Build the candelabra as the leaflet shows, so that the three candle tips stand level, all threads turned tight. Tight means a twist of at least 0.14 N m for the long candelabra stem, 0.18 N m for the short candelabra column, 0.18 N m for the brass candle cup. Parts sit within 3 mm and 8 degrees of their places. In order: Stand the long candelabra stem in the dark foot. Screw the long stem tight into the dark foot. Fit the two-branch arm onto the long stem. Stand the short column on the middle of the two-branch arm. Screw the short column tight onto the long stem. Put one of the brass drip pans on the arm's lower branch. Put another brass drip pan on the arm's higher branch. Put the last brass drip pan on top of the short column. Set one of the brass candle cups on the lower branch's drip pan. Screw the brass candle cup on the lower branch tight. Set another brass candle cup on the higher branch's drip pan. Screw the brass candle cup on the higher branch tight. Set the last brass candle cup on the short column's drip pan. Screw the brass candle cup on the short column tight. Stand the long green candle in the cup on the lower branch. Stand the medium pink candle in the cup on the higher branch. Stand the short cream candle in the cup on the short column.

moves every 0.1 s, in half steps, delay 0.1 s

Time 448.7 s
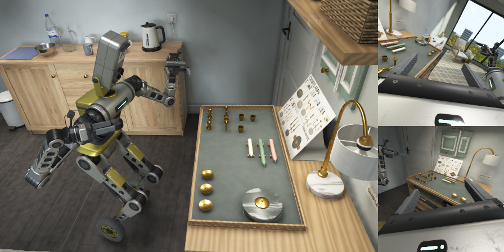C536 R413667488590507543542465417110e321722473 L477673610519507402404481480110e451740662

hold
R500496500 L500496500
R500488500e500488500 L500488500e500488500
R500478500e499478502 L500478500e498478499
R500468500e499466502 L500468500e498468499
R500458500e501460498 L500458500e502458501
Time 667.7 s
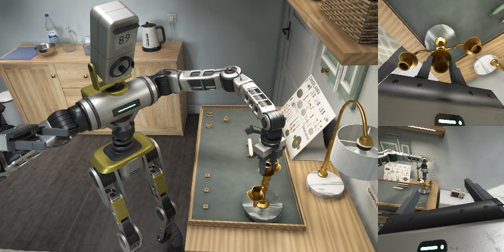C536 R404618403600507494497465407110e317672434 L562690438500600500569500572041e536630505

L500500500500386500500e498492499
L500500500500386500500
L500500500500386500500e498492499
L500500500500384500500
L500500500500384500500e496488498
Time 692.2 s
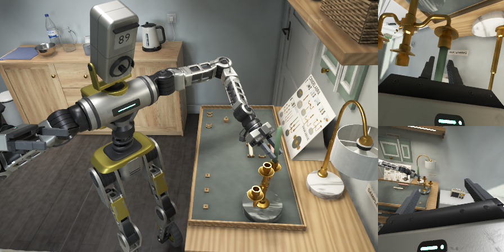C536 R404618403600507494497465407110e317672434 L577692457555550433578500563032e532643562

L494494508
L487488520500500500506
L489492541504500500500
L496504559513502501500
L509522569530504502500
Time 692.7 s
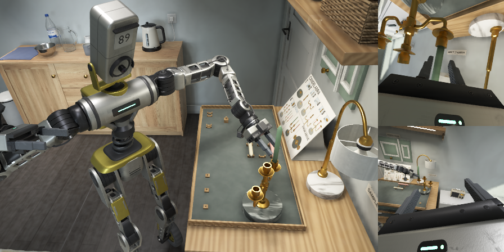C536 R404618403600507494497465407110e317672434 L575691465554553435578497563038e528643569

L519538572548508505500
L528552577561512509500
L531558585571518511500
L531562594578522516500
L532562597581524520500
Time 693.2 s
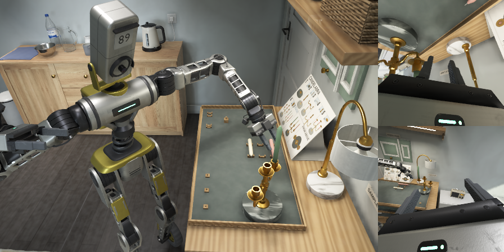C536 R404618403600507494497465407110e317672434 L582704487542585469586474543038e528643568

Re498500499 L532560597579526523500e533494444
L532558597578528527500e536492433
L534554598576528531500
L530560596574528536500
L525562587566524535500
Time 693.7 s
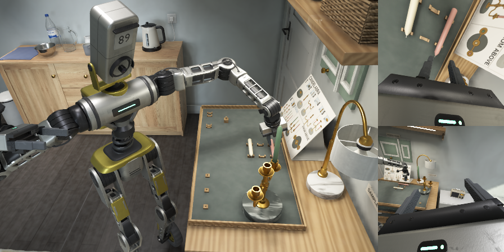C536 R404618403600507494497465407110e316672434 L590719513516595527599483502038e537643549

L519564572551518529500
L514558552533512519500
L508546532516506509500
L505528513
L501512503
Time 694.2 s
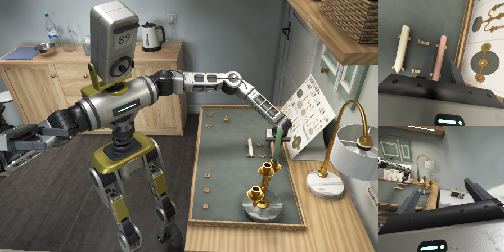C536 R404618403600507494497465407110e316672434 L594732525505586550600500491038e540651535

L500504500
hold
hold
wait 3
L499508506
L499520513500502500500
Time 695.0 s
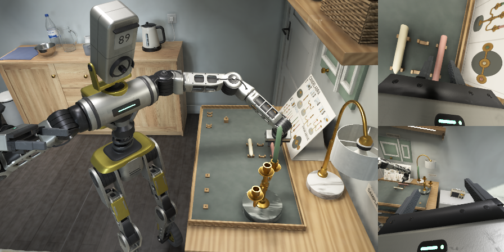C536 R404618403600507494497465407110e316672434 L594733525505587550600500491038e540651535

L499536522
L501546527
L501540522
L503528514
hold
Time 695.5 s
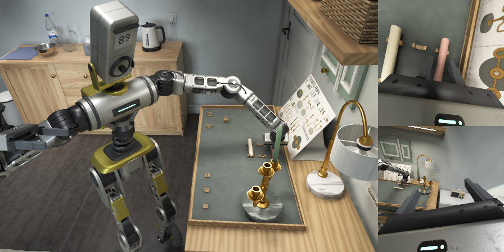C536 R404618403600507494497465407110e316672434 L594743531505587550599500490038e539656534

L499504502
hold
L499500502500500500462
Le502492496
hold
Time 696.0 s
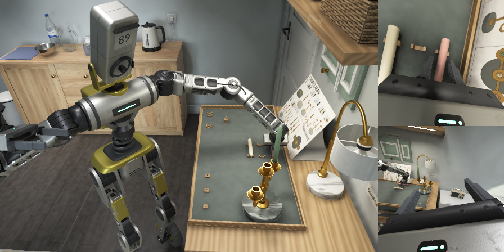C536 R404618403600507494497465407110e316672434 L594743531505587550599500490018e539656534

hold
hold
hold
L500486500
L495470496
L476458481496498498500
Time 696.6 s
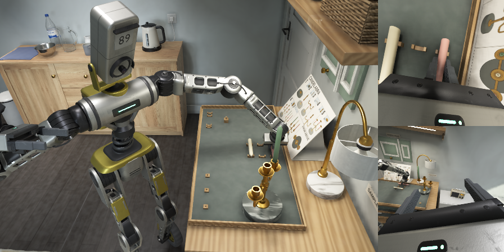C536 R404618403600507494497465407110e316672434 L594741531506587550599500490018e539655534

L451450463493498497500
L433448449484494491500
L424450439478490486500
L423452432469488482500
L424452428463486480500
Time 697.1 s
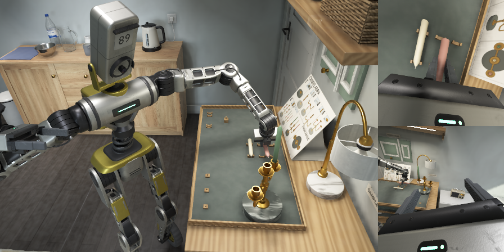C536 R404618403600507494497465407110e316672434 L577727517513593535599488497018e536644553

L428450425461484479500
L430448420460484481500
L434448415460484482500
L439448415459486484500
L445446411459486484500
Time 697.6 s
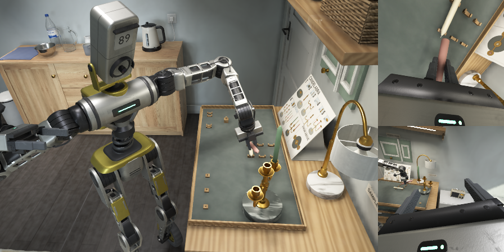C536 R404618403600507494497465407110e316672434 L559713496528596503594472518018e531643563

L451444407458484486500e504490491
Re498498504 L457442403457486488500e511486479
L462442401457486488500
L470442398457486488500
L475442396456486490500
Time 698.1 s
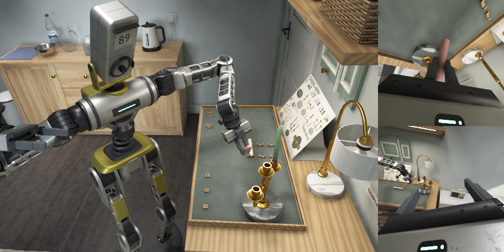C536 R404618403600507494497465407110e316672434 L549700473540588475588472539018e534641559

L483442394456488492500
L487442394454490491500
L492442392453490493500e515490435
L497442392455490494500
L501442392457492494500
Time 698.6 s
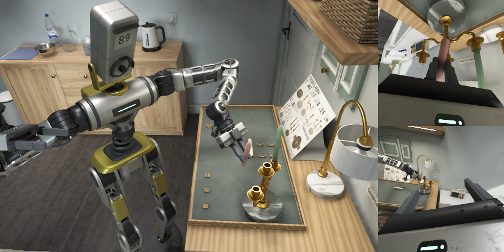C536 R404618403600507494497465407110e316672434 L545683442551566445580487558018e539638540

L505450393460494496500
L513466399470496498500
L517486409481496498500e502502431
L517502440490498498500
L514512469
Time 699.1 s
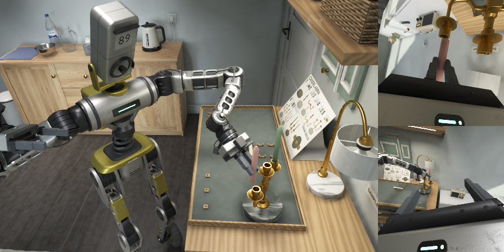C536 R404618403600507494497465406110e316672434 L548675417555550433578500563018e540639522

L510512491
L506508496500500500500
hold
hold
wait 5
L500502500
